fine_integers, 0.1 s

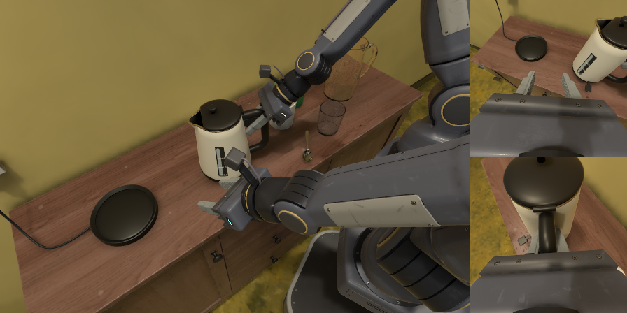R 493 -8 958, 52 49 -70, 68 -73 -1, 24. L 420 249 1021, 78 -4 -62, -9 -99 -5, 55. Camera 211 463 1498, 37 -52 -77, -85 -53 -5
49300,-752,95764,-24700,-9629,-10357,2363,42043,24885,102150,-28168,1698,-13629,5476

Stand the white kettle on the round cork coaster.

49285,-689,95466,-24453,-9574,-10700,23,41938,22928,100859,-28531,1457,-13233,5476
